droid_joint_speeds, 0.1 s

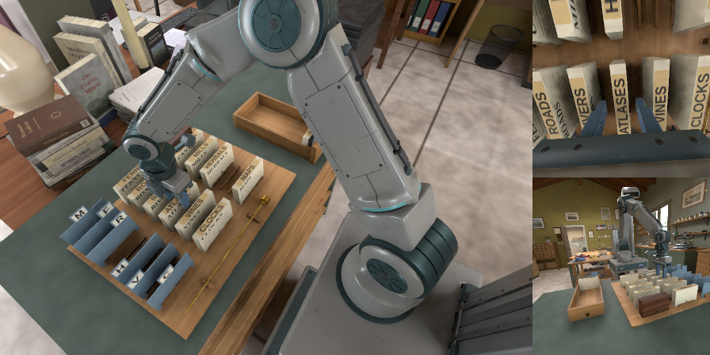R joints 15 37 28 106 -25 43 -63, 556 55 82, 0 0 -100, -100 0 0, 44. Torso joints 566. Base. Camera 156 260 697, 32 -50 -81, -86 -52 -2

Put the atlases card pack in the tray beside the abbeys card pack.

[-0.01, 0.03, -0.02, -0.01, -0.02, -0.02, 0.01, 0.60, 0.000, 0.000, 0.000, 0.00]
